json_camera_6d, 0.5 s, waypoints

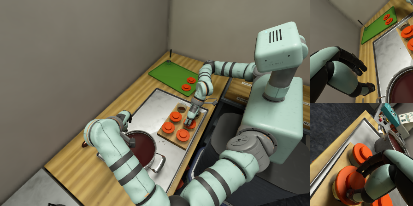R 196 107 818, 1 65 76, -64 58 -49, 34, tips 12 13 104, 18 60 105, 3 60 105. L -111 90 595, 1 51 86, -17 85 -50, 27, tips 12 -19 105, 17 -58 105, 4 -59 105. Base. Camera 772, -2 -65 -76
{"right": {"position": [0.196, 0.107, 0.818], "rotation": [0.765, 0.481, -0.429, -0.644, 0.584, -0.494], "gripper": 0.034, "thumb": [0.012, 0.013, 0.104], "index": [0.018, 0.060, 0.105], "middle": [0.003, 0.060, 0.105]}, "left": {"position": [-0.111, 0.090, 0.595], "rotation": [0.985, 0.146, -0.095, -0.174, 0.850, -0.498], "gripper": 0.027, "thumb": [0.012, -0.019, 0.105], "index": [0.017, -0.058, 0.105], "middle": [0.004, -0.059, 0.105]}, "base": [0.000, 0.000, 0.000]}

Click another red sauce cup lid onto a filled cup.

{"right": {"position": [0.195, 0.094, 0.806], "rotation": [0.765, 0.481, -0.429, -0.644, 0.586, -0.491], "gripper": 0.018, "thumb": [0.014, 0.036, 0.099], "index": [0.018, 0.047, 0.102], "middle": [0.003, 0.054, 0.103]}, "left": {"position": [-0.112, 0.090, 0.596], "rotation": [0.985, 0.145, -0.096, -0.174, 0.849, -0.499], "gripper": 0.026, "thumb": [0.012, -0.020, 0.105], "index": [0.017, -0.058, 0.105], "middle": [0.004, -0.059, 0.105]}, "base": [0.000, 0.000, 0.000]}
